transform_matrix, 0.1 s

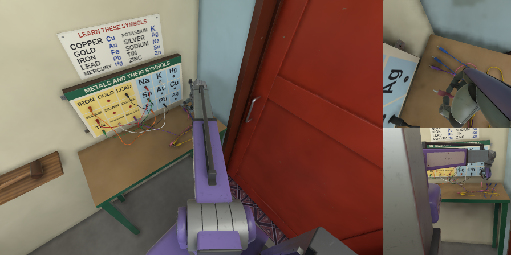R 662 -430 97, 52 61 -60, -16 -62 -77, 0, tips 18 36 104, 19 58 104, 7 32 72, -8 29 65, -17 31 58. Base. Camera 13 115 855, 48 -46 -74, -69 -72 0
matrix: 0.839 -0.161 0.519 0.662 -0.495 -0.621 0.607 -0.430 0.225 -0.767 -0.601 0.097; gripper: 0.000; thumb: 0.018 0.036 0.104; index: 0.019 0.058 0.104; middle: 0.007 0.032 0.072; ring: -0.008 0.029 0.065; little: -0.017 0.031 0.058
base: 0.000 0.000 0.000

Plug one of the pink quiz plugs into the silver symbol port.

matrix: 0.846 -0.146 0.513 0.694 -0.480 -0.629 0.612 -0.438 0.233 -0.764 -0.602 0.098; thumb: 0.019 0.040 0.102; index: 0.019 0.053 0.102; middle: 0.007 0.033 0.072; ring: -0.009 0.030 0.064; little: -0.016 0.031 0.059
